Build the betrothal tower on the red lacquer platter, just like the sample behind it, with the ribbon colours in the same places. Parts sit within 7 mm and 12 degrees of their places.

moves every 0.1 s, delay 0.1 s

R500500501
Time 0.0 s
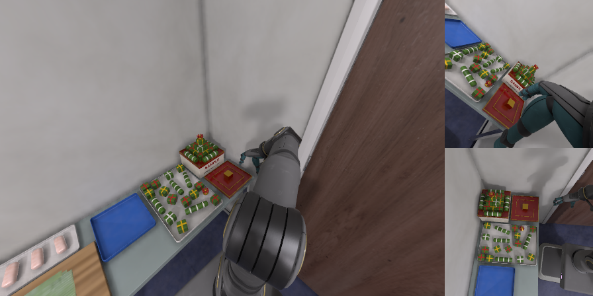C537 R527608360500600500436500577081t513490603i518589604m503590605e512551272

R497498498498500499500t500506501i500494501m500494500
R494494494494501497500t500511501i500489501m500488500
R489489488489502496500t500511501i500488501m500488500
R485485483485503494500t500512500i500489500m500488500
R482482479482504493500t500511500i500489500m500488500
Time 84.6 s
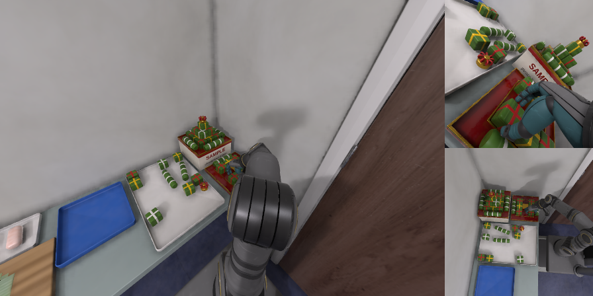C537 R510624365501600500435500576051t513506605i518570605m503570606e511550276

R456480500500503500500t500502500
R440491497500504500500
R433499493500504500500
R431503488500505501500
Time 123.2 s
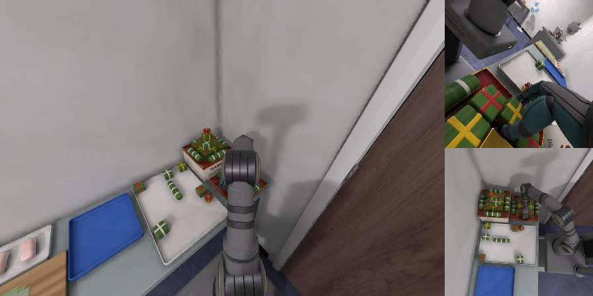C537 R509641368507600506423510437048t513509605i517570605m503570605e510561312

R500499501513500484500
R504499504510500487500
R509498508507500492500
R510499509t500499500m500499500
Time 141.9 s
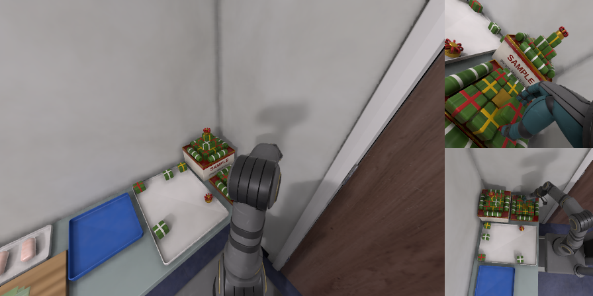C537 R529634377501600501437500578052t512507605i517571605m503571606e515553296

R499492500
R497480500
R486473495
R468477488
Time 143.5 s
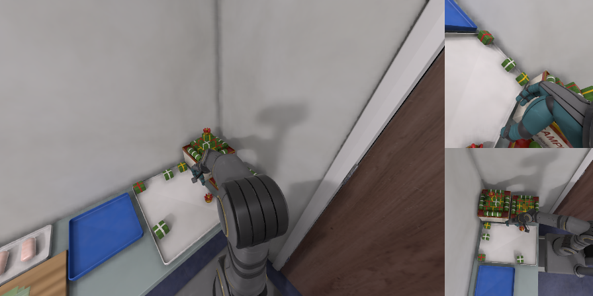C537 R470631367501600500439501579053t512506605i517572605m503572605e509549281

R435508527
R437508532500501501500
R439508536
R441508539
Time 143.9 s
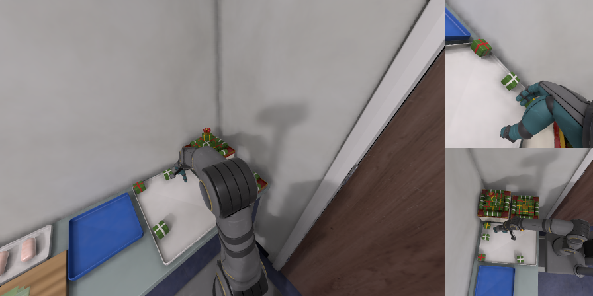C537 R446634377501600499439501579053t512506605i517572605m503572605e498555298

R447508537
R456506532
R469504524501501501500
R483502514
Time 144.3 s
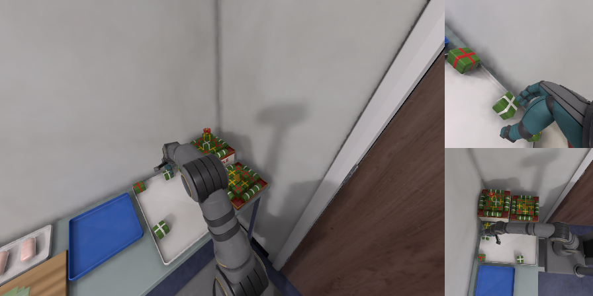C537 R429636388501600499439501579053t512506605i517572605m503572605e487564308

hold
hold
R501500501
hold
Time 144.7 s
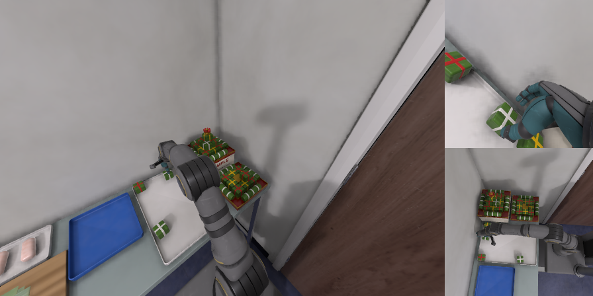C537 R426637390500600500440500580053t512506605i517572605m503572605e486565310

hold
hold
hold
R501499501
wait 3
R501508500
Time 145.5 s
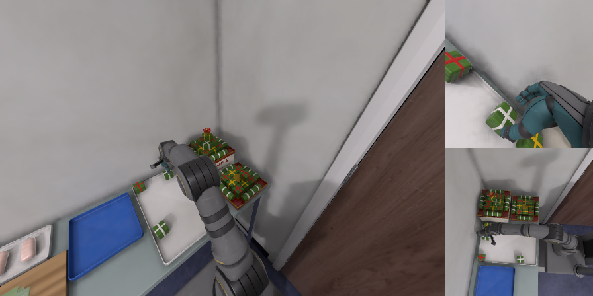C537 R426637390500600500440500580053t512506605i517572605m503572605e486565310

R500515500
R500521500
R500520500
R501514500
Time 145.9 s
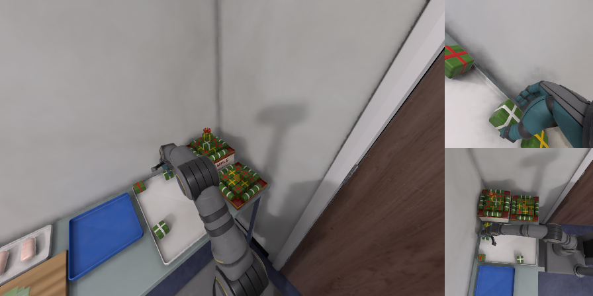C537 R426642390500600500440500580053t512506605i517572605m503572605e485566311

R501508500
hold
hold
hold
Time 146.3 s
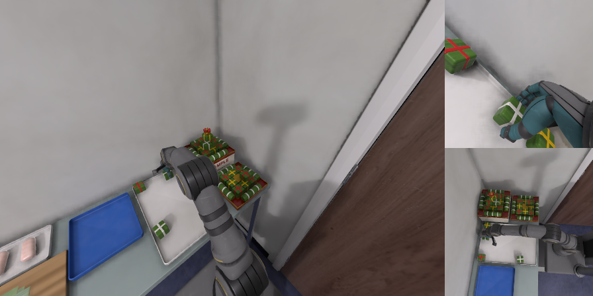C537 R427644390500600500440500580053t512506605i517572605m503572605e485567311

Rt500502500i500497500m500497500
Rt500508500i500495500m500495500
Rt500510500i500495500
Rt500504500i500495500m500495500
Rt500504500i500495500m500494500
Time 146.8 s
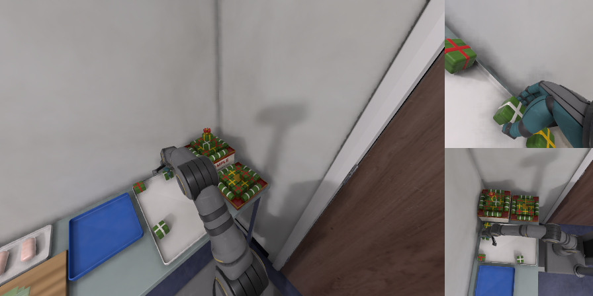C537 R427644390500600500440500580042t512513605i517567605m503567606e485567311

Rt501502499i500498500m500499499
Rt501510499i500496500m501499499
Rt501516497i500493499m501497499
R502499499t501517497i500491499m500495499
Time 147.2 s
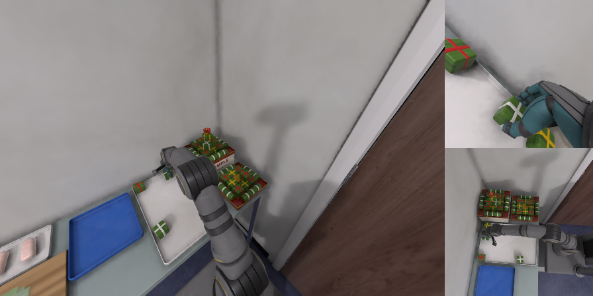C537 R427644390500600500440500580040t513514604i517566605m503567605e485567311

R510496494t501516497i500488498m500493499
R522493487m500492499
R537488478500499500500t501515497
R547485471t501516497
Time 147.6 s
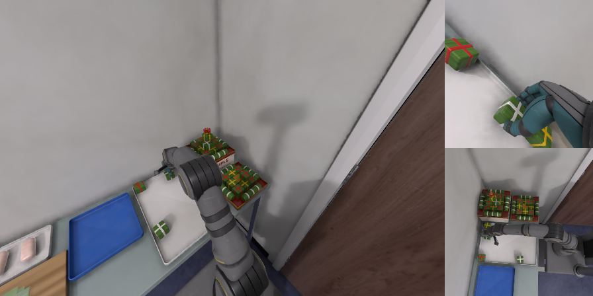C537 R432643387500600500440500580037t513515604i518565605m503565605e489562308

R554483468
R557483467
R559483469499499499500
R561483471
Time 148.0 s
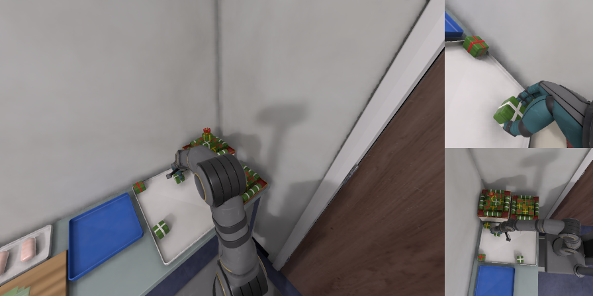C537 R450637376499600501439499579037t513515604i518564605m503565605e502553296

R562482475
R563482478
R563482482499499500500
R564482486
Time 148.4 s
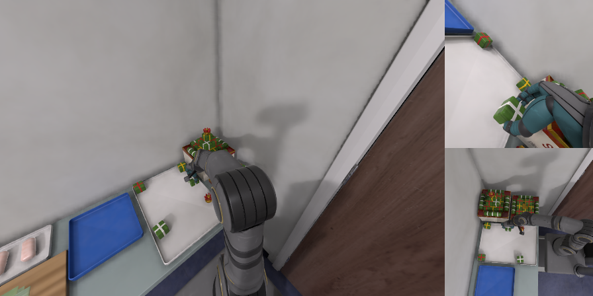C537 R471631368500600500439500579037t513515604i518564605m503565605e509550282

R565482492
R566482497500499500500
R566482503
R566482507
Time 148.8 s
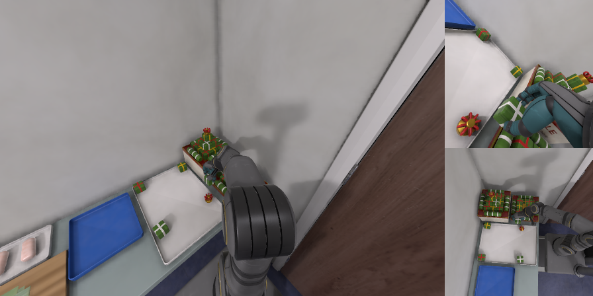C537 R489626366499600500438499578037t513515604i518564605m503565605e511549276

R566482509499499499500
R564485509
R555493508
R543503506
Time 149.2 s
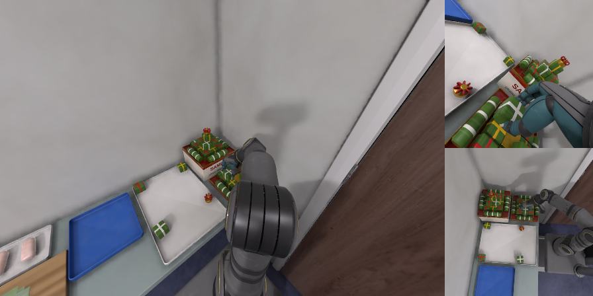C537 R513621369500600500437500578037t513515604i518564605m503565605e513549279

R526506504500499500500
hold
R504502501500500500500
hold
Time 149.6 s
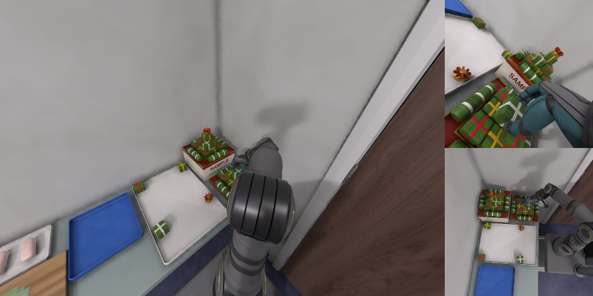C537 R519622370500600500436500577037t513515604i518564605m503565605e514550282

R500500501
hold
R499505501
R500514500
R500522500500501499500
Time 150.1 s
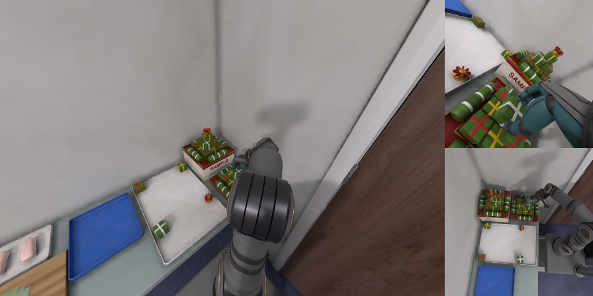C537 R519622370500600500437500578037t513515604i518564605m503565605e514550282

R500525501
R500523501
R501519501500500500500
R502514501
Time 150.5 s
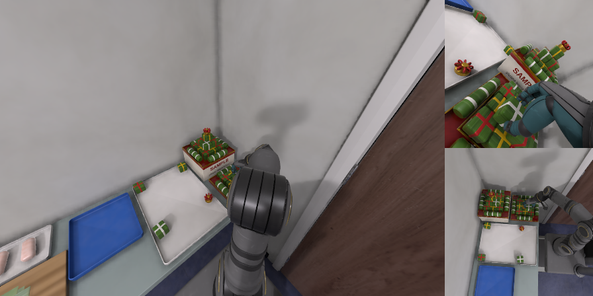C537 R520630370500600500437500578037t513515604i518564605m503565605e514550285

hold
R500503501
hold
hold
